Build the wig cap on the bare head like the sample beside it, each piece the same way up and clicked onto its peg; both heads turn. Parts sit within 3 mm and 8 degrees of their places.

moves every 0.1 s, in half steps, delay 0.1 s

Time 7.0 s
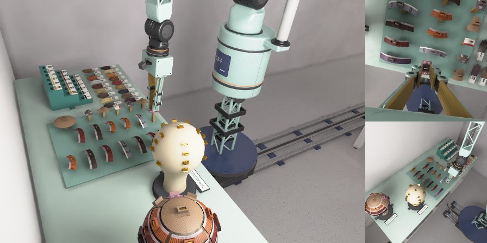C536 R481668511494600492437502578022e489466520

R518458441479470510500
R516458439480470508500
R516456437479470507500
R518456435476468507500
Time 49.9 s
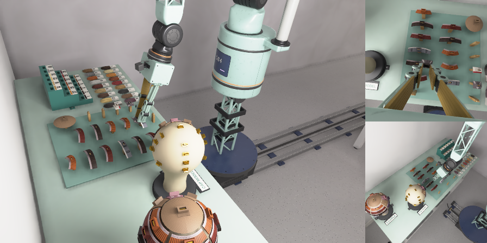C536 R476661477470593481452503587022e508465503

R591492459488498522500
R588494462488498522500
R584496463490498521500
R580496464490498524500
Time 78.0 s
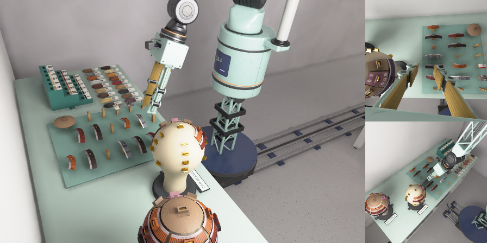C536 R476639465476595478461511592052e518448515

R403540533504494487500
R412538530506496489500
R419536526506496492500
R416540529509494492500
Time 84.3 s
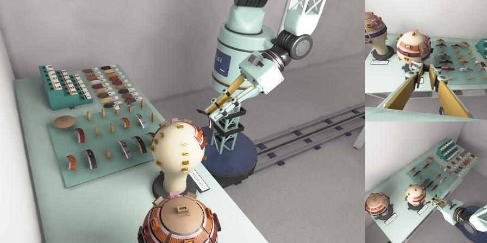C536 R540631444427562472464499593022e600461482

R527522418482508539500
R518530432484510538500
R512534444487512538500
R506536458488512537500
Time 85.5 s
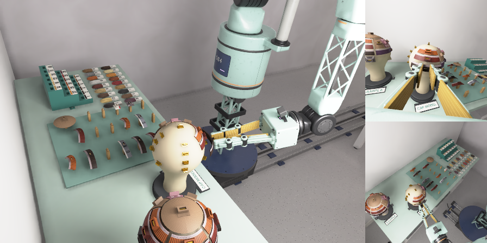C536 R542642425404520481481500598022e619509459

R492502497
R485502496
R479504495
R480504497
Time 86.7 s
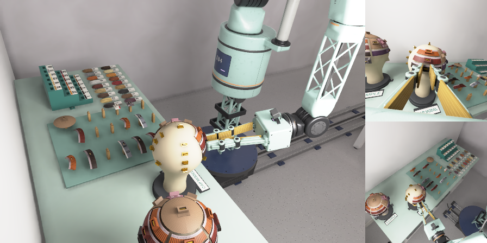C536 R536643423404519482481500598022e614510457

R489502497
R503500500
R503498500
R500498500
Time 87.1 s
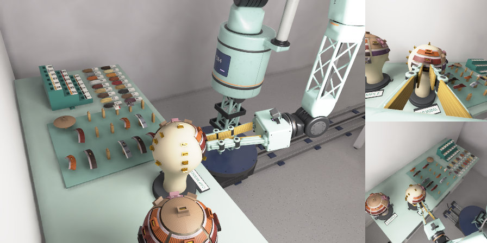C536 R536643423404520482481500598022e614510457

hold
hold
R497500500501500501516
hold
hold
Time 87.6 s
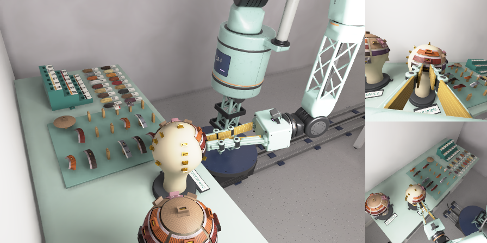C536 R536643423404519482481500598028e614510457

hold
hold
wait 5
R499500501
hold
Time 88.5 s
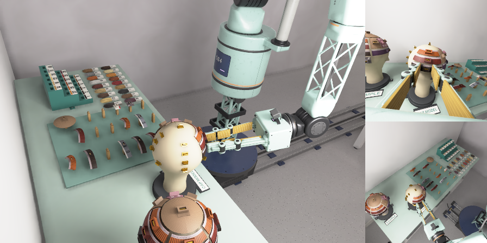C536 R536643423404519482481500598038e614510457

hold
hold
R520494495496502499500
R536486485493502498500
R540470455486500497500
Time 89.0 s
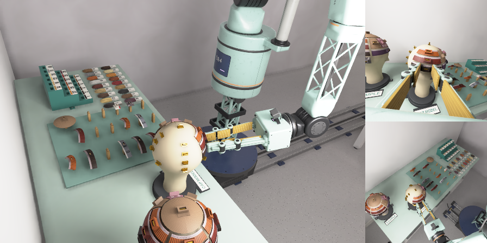C536 R538642423404519482482502598038e617509458

R531460425482500496514
R518454404477500494500
R507454395476500495500
R493458392476498498500
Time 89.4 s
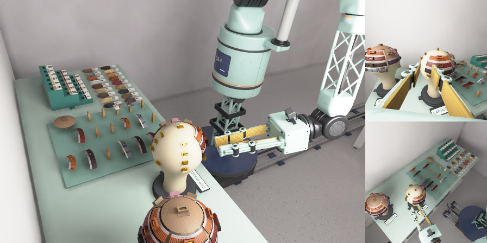C536 R544634407404520481484516597046e617505460

R487462392477498500500
R483464394477498500500
R480466394477496500500
R477468391477496500500
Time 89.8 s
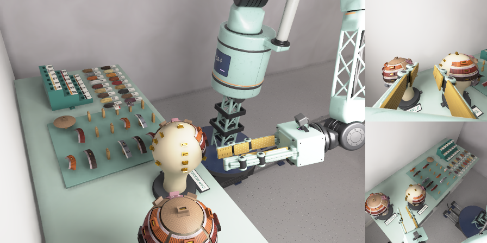C536 R542626384404518481487531594052e612509458

R477468391477496503500
R477470391477496503500
R476472392475496502500
R475472391475496502500
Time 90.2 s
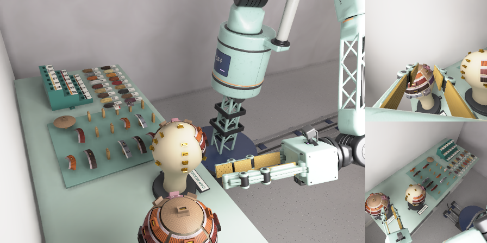C536 R537619361403515480489546588052e607519454

R473474389475494502500
R469476391475494502500
R465476392472494502500
R462480395469492502500
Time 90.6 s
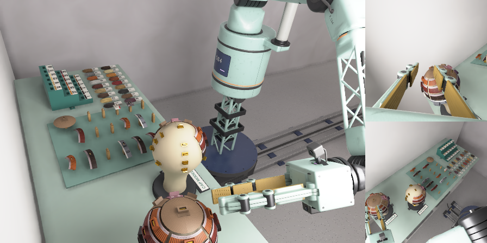C536 R531613338403513481492560579052e602537449

R459482403469490502500
R461486420473488504500
R471490442479488504500
R485494467
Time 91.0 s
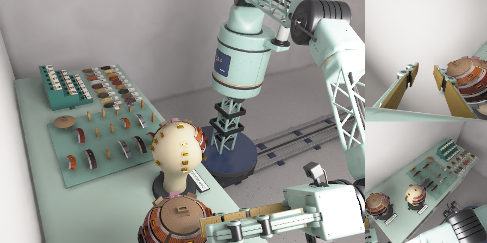C536 R524610320403510478493575566052e597556447

hold
hold
hold
hold
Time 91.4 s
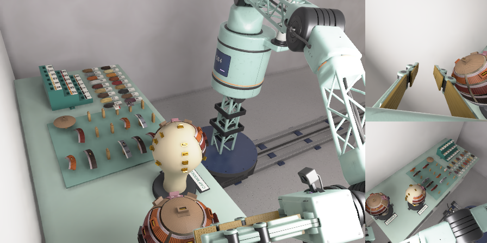C536 R523609317404508474489577563052e596555447

R500500500500500500500
R496500501503498500500
R490502507508494500500
R481498518516488499500
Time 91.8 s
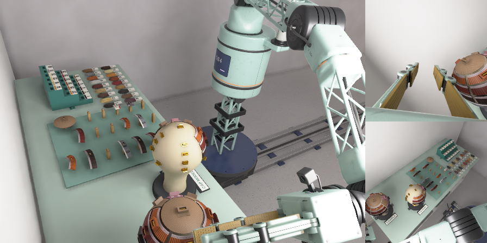C536 R522609317404508473488576564052e596551447

R477496528521484496500
R475496535524482493500
R475498546526482492500
R474498556527482490500
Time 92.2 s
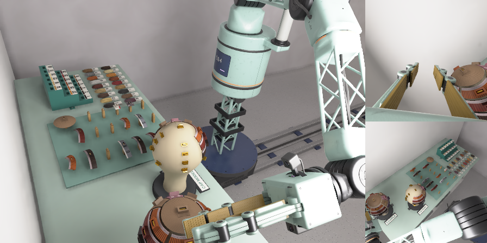C536 R518609323408512462479566572052e590524451

R471498570527484488500
R469502580529484483500
R468502593530482482500
R465502604530482482500
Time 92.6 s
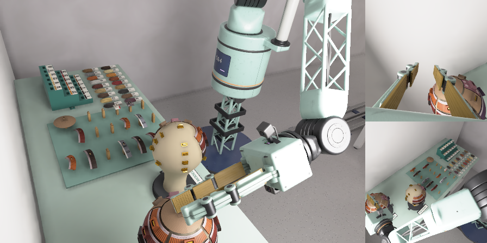C536 R512609339416525452470553579052e582496460

R465506610529484481500
R466508611527486479500
R466506611527488479500
R466508611524490479500
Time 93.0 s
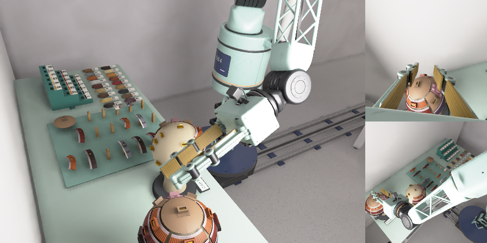C536 R505611362428544446463542583052e571472474

R467510610524490479500
R467510610523492481500
R469508611523492481500
R469510611523492481500
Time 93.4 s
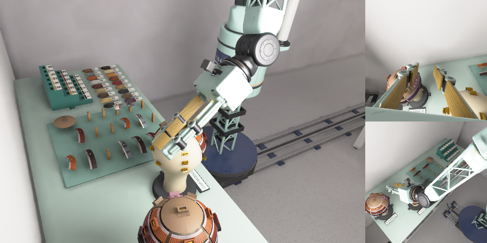C536 R499613386439560448460534585052e560457488

R469512611520492480500
R470514610520494480500
R470516610520494480500
R470518610520494480500
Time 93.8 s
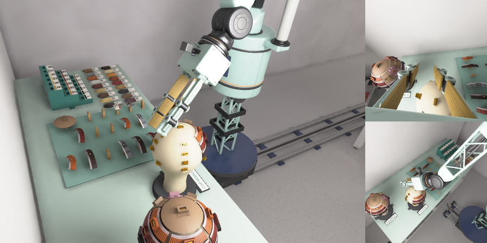C536 R493615411451573453458528587052e549446501

R470522610520494480500
R472524609520494480500
R472530609522496479500
R470534607522496479500
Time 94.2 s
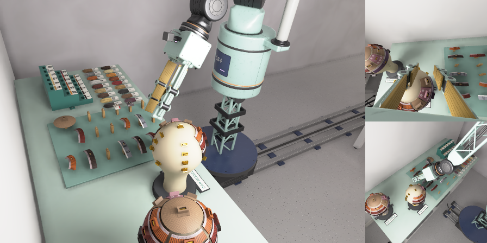C536 R488620434464585461457522587052e538440513

R470540604519496479500
R472546606519496479500
R470550607520496478500
R470554604520494478500
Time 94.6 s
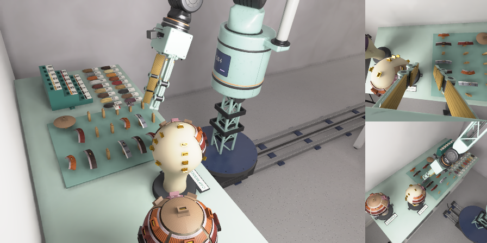C536 R482627457478593472456517588052e525440520

R470562604520494478500
R470568604520496478500
R472570603522496476500
R472570597523494475500
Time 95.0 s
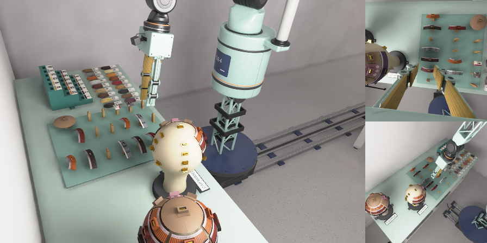C536 R477639478495599484455512589052e507447524

R472572589524494476500
R471576584524494476500
R471580579526494478500
R471582573526492478500
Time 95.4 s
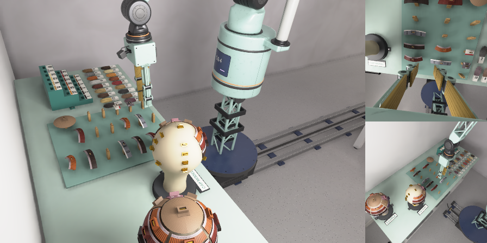C536 R471654497514599500452507588052e488463524

R477576559523494481500
R484566538517496489500
R490546518510496496500
R496522504
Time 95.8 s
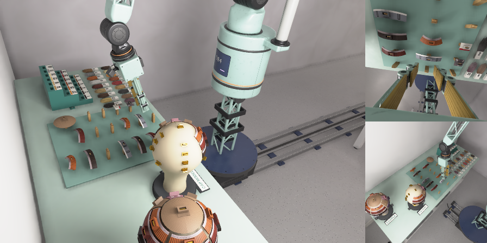C536 R467669509527595514450501586052e476479522

hold
R500500497
R500500497501500501500
hold
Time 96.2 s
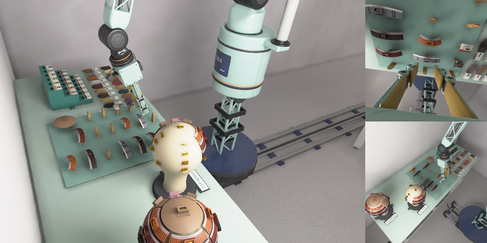C536 R467671509526595516449500586052e476479521

hold
R500518500
R501534499
R501538499
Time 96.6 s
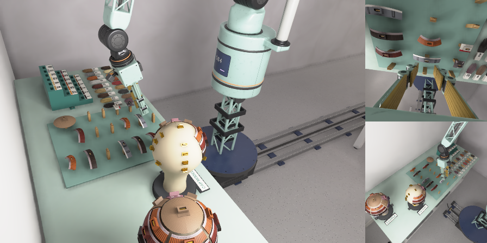C536 R467673509526595516449500586052e475483520

R500528500499500501460
R497518500499500501460
R499508499500500500460
R500502500
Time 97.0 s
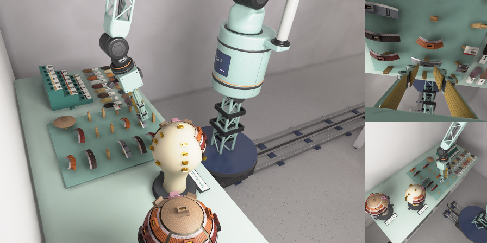C536 R467679509527595516449500586047e473486518

R500502500499500501460
hold
R500500500500500500500
hold
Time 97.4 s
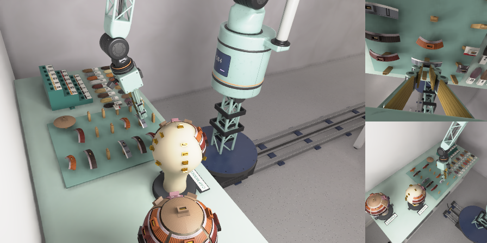C536 R467679509526595515449500586022e473486518

hold
R500478500
R504454496499500501500
R520440478493504507500
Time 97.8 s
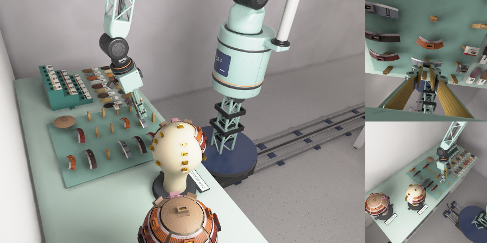C536 R467676509526595516449500586022e475482520

R540448458486506514500
R560462439483508517500
R573474426481508518500
R577484419483506520500
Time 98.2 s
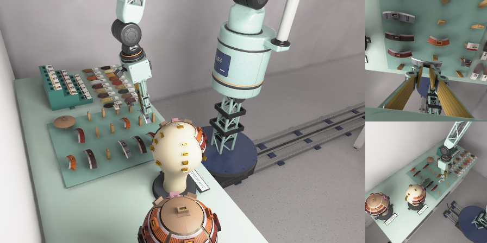C536 R477666499516599505453503588022e490468516

R579488418484506521500
R580494419487506521500
R579500420490506521500
R575502422493506521500
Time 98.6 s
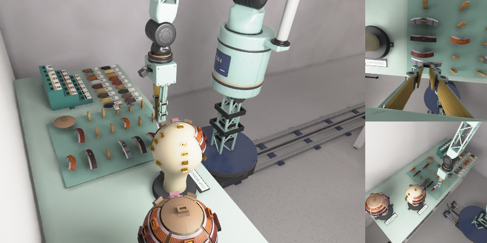C536 R494665482499600495456504590022e511464502

R572502425494504523500
R568502423495504524500
R569506433495506524500
R567506434494506525500
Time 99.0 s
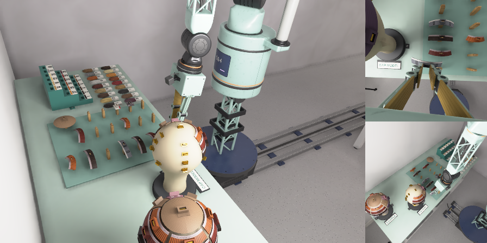C536 R509666467482598492459500591022e535466487

R566506436494506528500
R565506437495506527500
R563504439495506530500
R562504437494508531500
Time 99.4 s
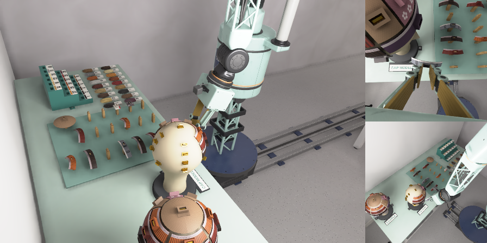C536 R523667453463592490464496593022e561473475

R563502436494508534500
R560498436492510535500
R557494433491512537500
R550490434492514538500
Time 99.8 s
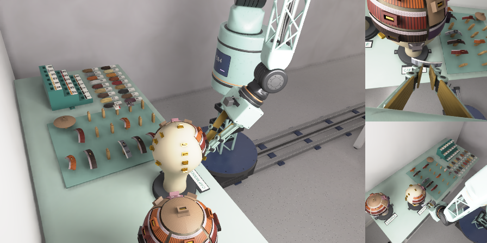C536 R536667440442581490472492596022e589483467

R540488438492514538500
R532486441492516538500
R525484442491518537500
R519482445492520535500
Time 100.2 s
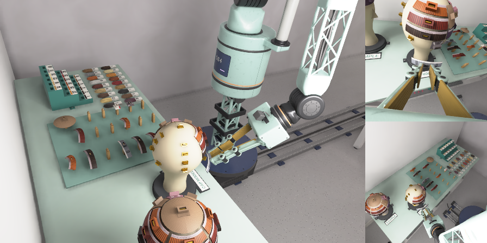C536 R545664427422563496487491599022e608499461

R516482448492520535500
R511482451494522534500
R505482451495522535500
R495482452497524534500
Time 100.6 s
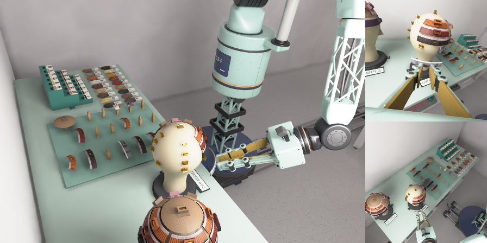C536 R549659417410543509507494600022e616517455

R485484456497524531500
R476484461498524530500
R471486473498520527500
R465490490500510520500
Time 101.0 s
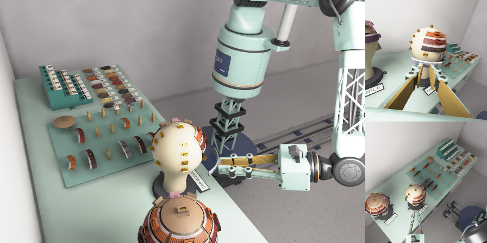C536 R547655408407526528528498596022e613538450

R462494504500502511500
hold
R490500498
R499500499
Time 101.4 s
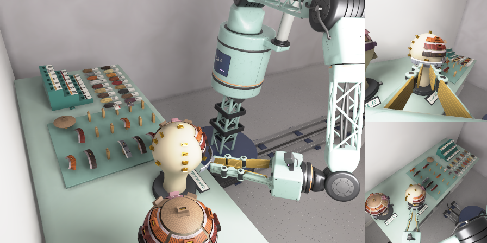C536 R542654408407519530531500595022e610541449

hold
hold
R490498501
R482498504
